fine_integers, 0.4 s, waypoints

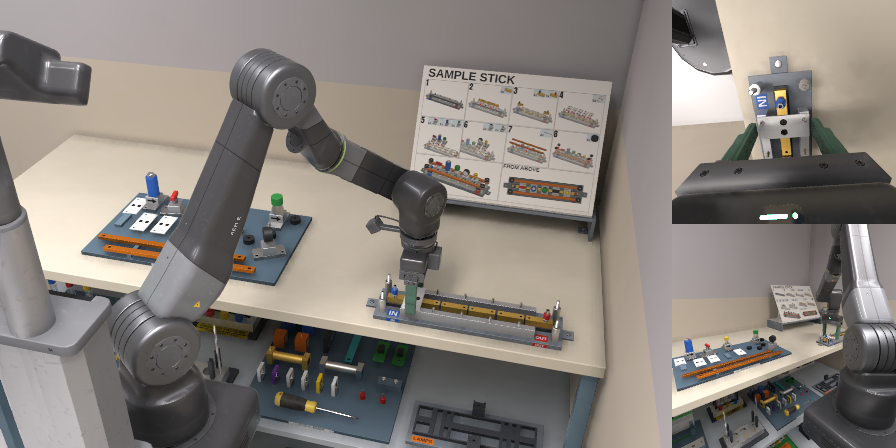R 428 -362 41, 0 0 -100, 100 -1 0, 77. Base. Camera -699 -518 933, 81 23 -54, 26 -96 -1
42821,-36180,4105,-22269,-22116,-7,7702,0,0,0

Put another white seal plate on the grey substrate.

43531,-33386,8659,-22270,-22117,7,8002,0,0,1
